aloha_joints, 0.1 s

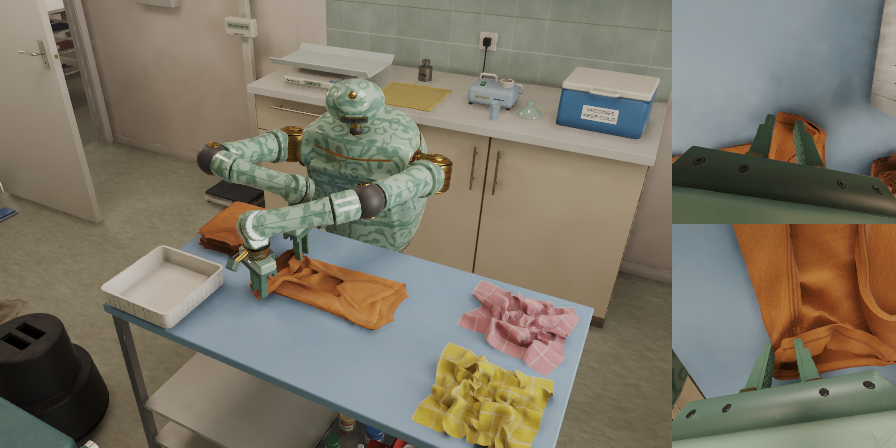R joints 119 21 -96 117 -112 99 -25, 425 -36 38, 0 1 -100, 100 1 0, 28. L joints 118 -8 -108 49 -96 97 -1, 616 -53 30, -3 -5 -100, -41 -91 6, 28. Torso joints 166. Base. Camera 1610 735 1001, -75 -41 -52, -48 88 -2
[2.051, -0.132, -1.886, 0.856, -1.672, 1.693, -0.010, 0.26, 2.070, 0.360, -1.683, 2.047, -1.957, 1.737, -0.442, 0.26, 0.166, 0.000, 0.000, 0.000]

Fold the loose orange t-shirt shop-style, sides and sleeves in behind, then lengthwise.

[2.038, -0.132, -1.890, 0.854, -1.676, 1.682, -0.007, 0.26, 2.056, 0.362, -1.694, 2.053, -1.971, 1.724, -0.433, 0.26, 0.166, 0.000, 0.000, 0.000]
